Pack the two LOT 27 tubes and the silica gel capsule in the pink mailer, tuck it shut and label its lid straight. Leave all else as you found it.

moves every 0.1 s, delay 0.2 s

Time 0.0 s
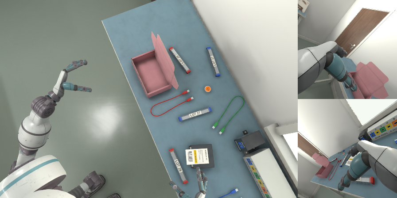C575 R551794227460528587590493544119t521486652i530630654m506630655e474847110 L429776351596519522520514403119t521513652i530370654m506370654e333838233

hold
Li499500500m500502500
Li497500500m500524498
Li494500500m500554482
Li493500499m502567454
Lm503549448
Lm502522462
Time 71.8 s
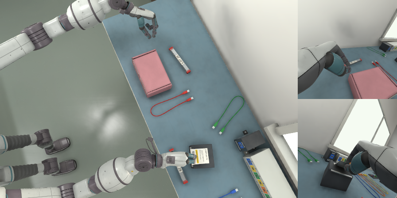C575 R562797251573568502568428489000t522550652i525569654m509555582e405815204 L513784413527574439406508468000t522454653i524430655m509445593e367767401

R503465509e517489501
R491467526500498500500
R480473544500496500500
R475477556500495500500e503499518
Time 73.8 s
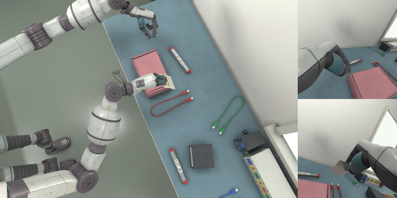C575 R524774345570568520568427507000t522551652i525569654m509555582e427798231 L513784413527574439406508468000t522454653i524430655m509445593e367767401

R477515548500496500500e489498531
R487508527
hold
hold
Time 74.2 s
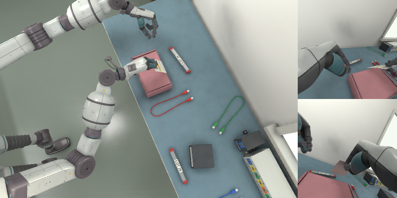C575 R513781368569568524568427512000t522551652i525569654m509555582e423797246 L513784413527574439406508468000t522454653i524430655m509445593e367768401

hold
hold
hold
hold
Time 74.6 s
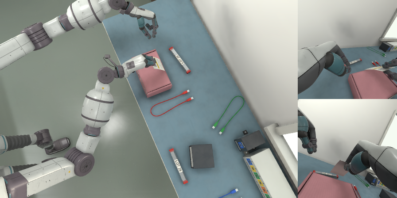C575 R513781370569568525568427512000t522551652i525569654m509555582e422797247 L513784412527574439406508468000t522454653i524430655m509445593e367767401

R500500500
hold
hold
hold
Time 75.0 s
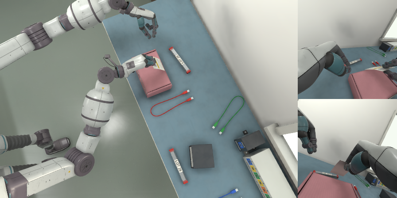C575 R512781370569568525568427512000t522551652i525569654m509555582e422797247 L513784413527574439406508468000t522454653i524430655m509445593e367767401

R500509500
R499518499 L501501498
R498524498 L505506486
R496521498 L510512473
R493516497e495506494 L513516465
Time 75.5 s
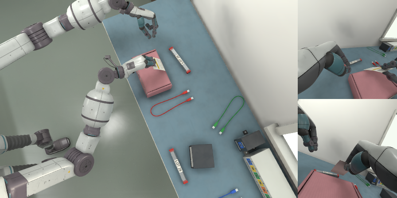C575 R512785370569568525568427512000t522551652i525569654m509555582e421798247 L513784413527574439406508468000t522454653i524430655m509445593e367767401

R490514496e495507492 L514516464
R489513495 L513515465
R488514496 L513515465
R490513496 L512515467
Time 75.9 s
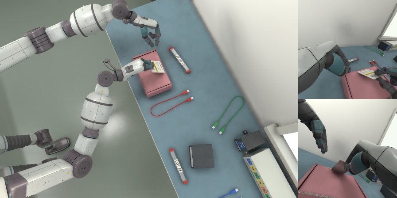C575 R510792369569568525568427512000t522551652i525569654m509555582e419801244 L517789401527575439406508468000t522454653i524430655m509445593e369772397

R491514497 L510516470
R493514497 L509516473
R494513497 L508517477
R494513497 L507516479
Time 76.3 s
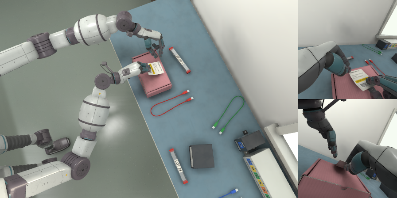C575 R506798367569568525568427512000t522551652i525569654m509555582e415804242 L522795387527575439406508468000t522454653i524430655m509445593e371776392

R494512498t500499500i500501500 L505517481
R496505499 L503516486
R498499500t500498500i500502500e502499498 L502515492
R500496500 L501509497
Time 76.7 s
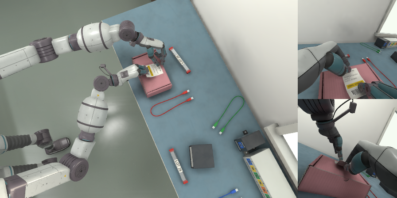C575 R503803366569568525568427512000t522551652i525569654m509555582e413807240 L525802379527575439406508468000t522454653i524430655m509445593e372780387

Rt500496500i499503500
Rt500491500i499506500m500500503 Lt497501501
Rt500489501i499506501 L500504499500501500500t496502501
Rt499489501m500497505 L501504499t495502501
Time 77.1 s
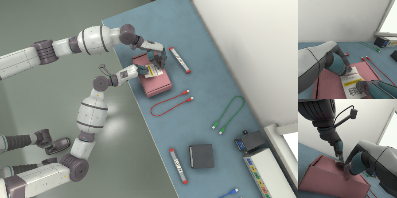C575 R503802366569568525568427512000t522548652i525571654m509555582e413806240 L525805377527574439406508468000t525452653i524430655m509445593e373781386

Rt499492501m500498505 Lt494503500
Rt499494500m500498505 Lt493503500
Rm500500503 Lt493503500
Rt499498500m500501503 Lt493503500
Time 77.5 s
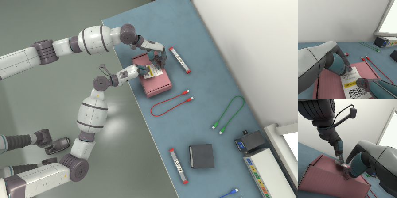C575 R503802366569568525568427512008t522536653i524577655m509552587e413806240 L525805377527574438405508469000t524452653i524430655m509445593e373781386

R496498499t499499500i499501500 L500506499t493503500
R493496498t499500500 L500507500t492504500
R488495496t500501500m500501502
R486496494t500503500 L500507500
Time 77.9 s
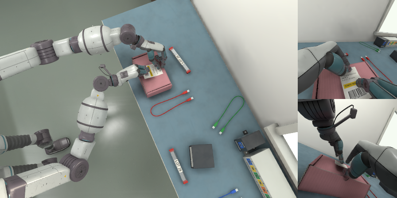C575 R503802366569568525568427512011t521534653i524577655m509553591e413806240 L525805376527574438405508469000t523453653i524430655m509445593e373781386

R492496484499500503500t500504500 Lt491504501
R504494472498500505500e505502478 Lt491505501
R518494466498500506500e512498474 Lt490505501
R525498467498500505500e514496476
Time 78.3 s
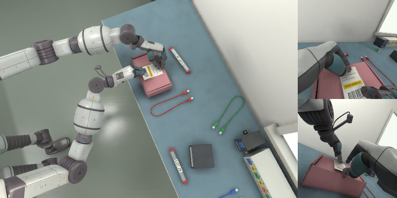C575 R497800363568569525568428512009t521537653i523578655m509554593e411809237 L525805376527574438405508469000t523452653i524430655m509445593e373781386

R528503476498500504500e513495483
R529508485e511494489 Lt490506501
R524514493e506496494 L500507501t490506500
R513519497e500500496 L500506500
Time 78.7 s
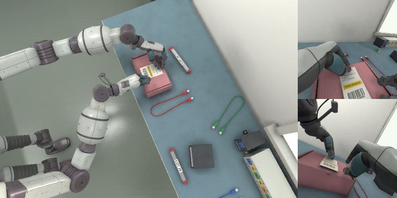C575 R505799350563574523573433514008t521538653i523578655m509554593e416808227 L525804376527574438405508469000t522452653i524430655m509445593e373781386

R505516499e498503498 L494506498
L485505495t490506500
R502506500t500496501 L478506493e475509510
Rt499494502 L477506491t492509502
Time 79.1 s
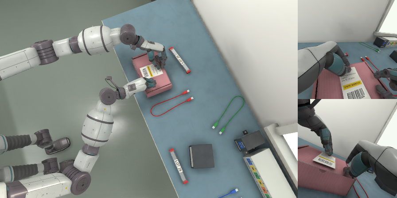C575 R511804348563574523573434514004t522542652i523578655m509554593e417807226 L525804376527574438405508469000t521452652i524430655m509445593e372781386

Rt499493502 L477507491t494510502
Rt499492502 L477507490
Rt500491502 L477507491t496512503
R502505501t499490502 L478507491t497513503
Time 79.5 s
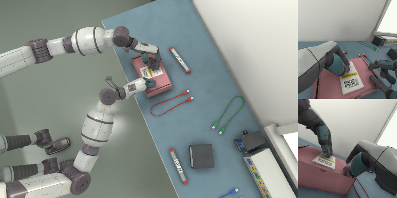C575 R511804348563574523573434514003t522543652i523578655m509554593e417807225 L516804373527574439406509468000t518450652i524430655m509445593e363785389

Rt499489502 L478507491
Rt499489502 L478507490t497512503
Rt499488502 L490506485
Rt499487502 L507506480t497510502
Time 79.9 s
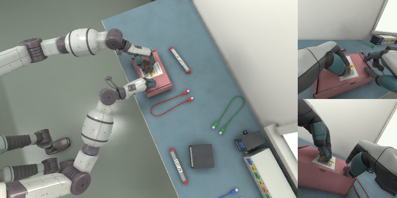C575 R511804348563574523573434514004t522542652i523578655m509554593e417807225 L508805369527574439406509468000t520454653i524430655m509445593e354788392

L525506485t497508501
Rt499486503 L536507499t498504500
L544510507t503496499
Rt500486503 L546509513t502490498
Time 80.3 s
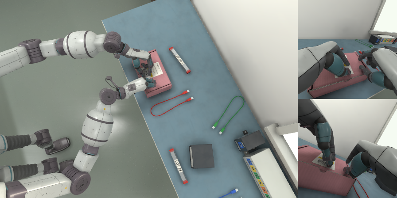C575 R511804348563574523573433514005t521541652i523578655m509554593e417807226 L507804365527574439405508468007t515465655i524430655m509445593e355788391

Rt499486502 L540506520t498488498
Rt498486502 L531505526t496487497
L516505533t495488497
Rt497486502 L499505538t494490497
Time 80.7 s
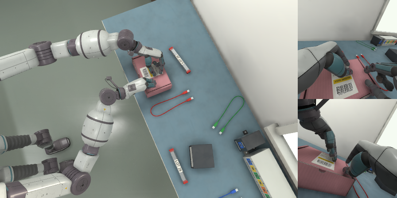C575 R511803348563574523573433514006t523540653i523578655m509554593e417807226 L524805368525574438405507470004t524463655i524430655m509445593e371783385

Rt497485502 L480505528t494494498e479502516
L467504511
Rt497485502 L460505495t495501500
L459504487t495504501
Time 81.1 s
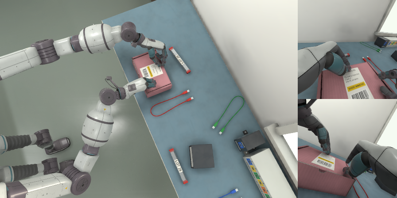C575 R511803348563574523573434514007t522539653i523578655m509554593e417807226 L525805380526574438405508469000t523449652i524430655m509445593e373780387

L459504484t495505501
L460504483t496507502
Rt497484502 L470504487t496508502
L485504494t497509502
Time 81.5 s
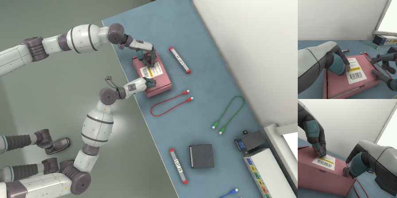C575 R511803348563574523573433514007t522539653i523578655m509554593e417807226 L509805377527574439406509468000t520447651i524429655m509445593e356786393

Lt498509502
hold
Lt498508502
R501505499t498481502i500502500 L500500500t498511502i499498500
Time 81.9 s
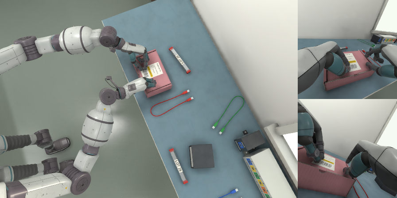C575 R511803348563574523573433514007t522538653i523578655m509554593e417807226 L501805374527574439406509468000t520451652i524430655m509445593e348788395

R499492497t497477501i499506500 L498487501t498515502i499494499
R497479493t497472501i499509500 L495473505t499518502i499491500
R494468487t498471499i499511500e507496490 L490463512t501512500i499489500
R492464479t501488499i499511500e508495484 L483463519t502506499i498489500e488482519
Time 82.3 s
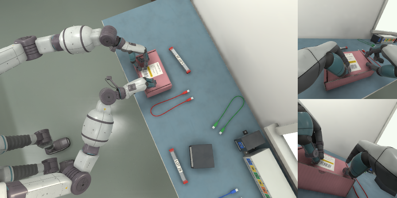C575 R511802348563574523573434514014t522533654i523580655m509554593e417807226 L500804374527574439405508469003t519460654i524428655m509445593e348788395

R489466471t502502499i499511499e505497477 L477466527t502505499i499489500
R488469465t502509500e503499473 L474469532t501507499i498489499
R488471463e502500471 L473472534t501509500i499489500
R488471462i500502500e503499471 L474472533t500509500i499490500
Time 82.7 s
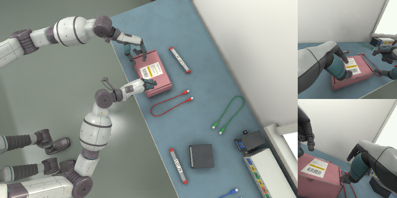C575 R508789340563574523573434514044t520509653i522594655m509554593e420806220 L495789381527574439406508468021t521472654i522415655m509445593e343781402

R488470462t500502500e503497472 L474471533
R489474466e503497476 L477475530i500497500
R494484480e502498486 L485485518
R498496493 L495496506
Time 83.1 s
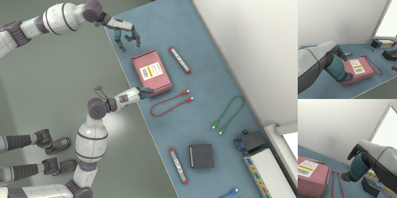C575 R503777325563574523573434515039t522517653i521598654m509554593e421805208 L484778395527574439406508468037t521481653i521402655m509445593e334774409

hold
hold
hold
hold
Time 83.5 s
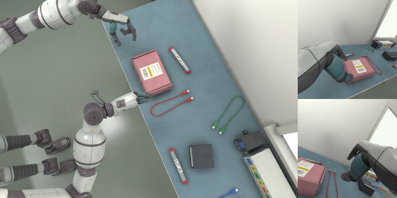C575 R501773320563574523573434515039t521517653i522598654m509554593e421805204 L480774399527574439405508469038t521482653i521402655m509445593e332772412

hold
R499500500 L499501500
hold
hold
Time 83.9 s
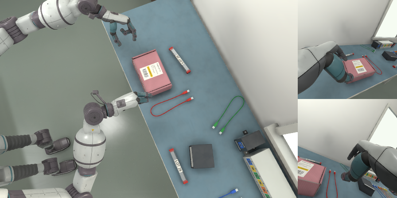C575 R501773320563574523573434515039t521517653i522598654m509554593e421805204 L480774399527574439405508469038t521482653i521402655m509445593e332772412

hold
hold
hold
hold
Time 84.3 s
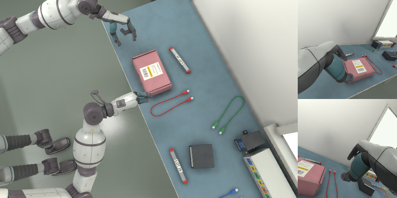C575 R501773320563574523573434515039t521517653i522598654m509554593e421805204 L480774399527574439405508469038t521482653i521402655m509445593e331772412

hold
hold
hold
hold
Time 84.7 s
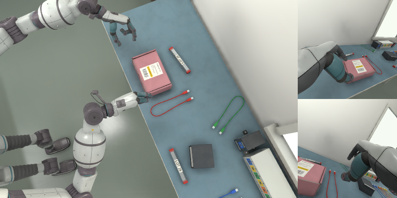C575 R501773320563574523573434515039t521517653i522598654m509554593e421805204 L480774399527574439405508469038t521482653i521402655m509445593e331772412

done
